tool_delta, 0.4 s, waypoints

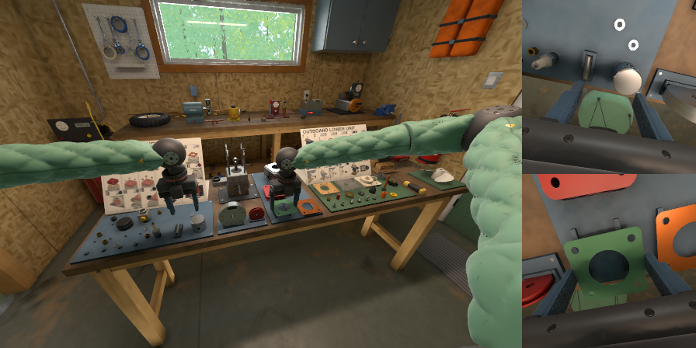R 95 474 557, 0 100 0, 97 0 26, 91. L -264 409 461, -1 100 0, 97 1 25, 68. Base. Camera 517, 0 50 86, 100 0 0

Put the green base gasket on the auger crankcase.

R530474339500500500494 L500500500500500500500 B500500500
